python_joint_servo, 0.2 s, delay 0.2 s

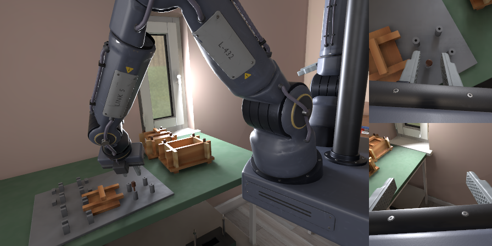R joints 89 -17 -8 128 62 91 40, 232 -408 344, 91 21 -36, 25 -96 8, 110. L joints 80 29 39 110 11 31 81, 398 406 102, 46 -37 -80, -63 -78 0, 31. Torso joints 500. Base. Camera -144 626 376, 75 -61 -24, -64 -76 -8
right.servo_j([1.558, -0.290, -0.137, 2.227, 1.074, 1.581, 0.703])
right.gripper.move(0.110)
left.servo_j([1.399, 0.507, 0.682, 1.928, 0.184, 0.533, 1.406])
left.gripper.move(0.031)
torso.move(0.500)
base.move(0.000, 0.000, 0.000)

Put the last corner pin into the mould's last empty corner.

left.servo_j([1.387, 0.564, 0.657, 1.922, 0.169, 0.493, 1.386])
